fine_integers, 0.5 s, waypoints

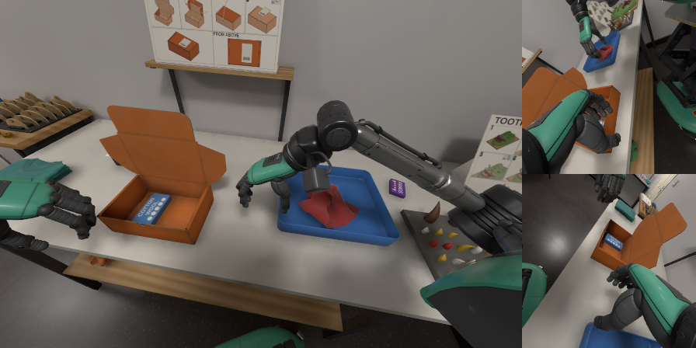R 375 -117 154, -7 -4 -100, 54 84 -7, 72, tips 15 3 124, 21 90 125, 4 90 125, -12 91 122, -27 93 108. L 385 247 174, 0 0 -100, -17 99 0, 42, tips 15 -19 124, 21 -75 125, 4 -75 125, -13 -76 121, -27 -77 110. Base. Head -17 35. Camera 152 -26 473, 69 -24 -68, -29 -96 5
37523,-11735,15362,-8689,-29625,963,7169,1482,349,12435,2137,8998,12530,356,9038,12529,-1226,9100,12175,-2719,9275,10792,38491,24682,17447,-2656,31263,-49,4175,1497,-1855,12449,2118,-7533,12502,364,-7528,12490,-1256,-7574,12145,-2734,-7750,10967,0,0,0,-2985,6024

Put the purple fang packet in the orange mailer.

38390,-30204,13921,-10769,-30582,748,7192,1486,283,12433,2135,9013,12529,357,9052,12531,-1204,9095,12171,-2724,9290,10797,38488,24685,17451,-2653,31262,-23,4098,1508,-1903,12447,2116,-7538,12500,368,-7456,12488,-1254,-7578,12142,-2738,-7763,10966,-1,-19,0,-2970,6030
